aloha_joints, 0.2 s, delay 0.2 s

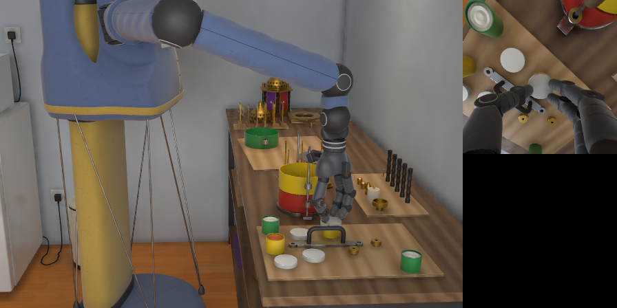R joints 101 59 -121 91 -67 5 71, 757 -552 74, 1 1 -100, 64 77 1, 27, tips 0 -24 176, 15 25 177, -15 25 177. Torso joints 744. Base. Camera 753 -2024 677, -17 94 -29, 98 18 0
[1.767, 1.038, -2.119, 1.594, -1.178, 0.083, 1.236, 0.17, 0.000, -0.024, 0.176, 0.015, 0.025, 0.177, -0.015, 0.025, 0.177, 0.744, 0.000, 0.000, 0.000]

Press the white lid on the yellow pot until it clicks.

[1.742, 1.033, -2.117, 1.580, -1.159, 0.077, 1.230, 0.21, 0.000, -0.028, 0.177, 0.015, 0.027, 0.178, -0.015, 0.026, 0.178, 0.744, 0.000, 0.000, 0.000]
